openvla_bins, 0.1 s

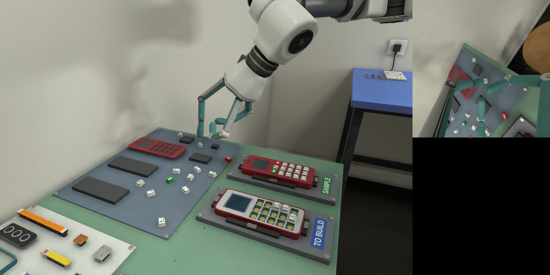R -11 -9 647, -53 62 58, 72 69 -7, 9, tips 0 0 199, 13 8 146, -14 8 146. Base. Camera 1105, -1 -90 -43

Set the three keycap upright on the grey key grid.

127 127 124 121 133 117 13 128 128 128 128 128 128 128 128 128 128 128 128
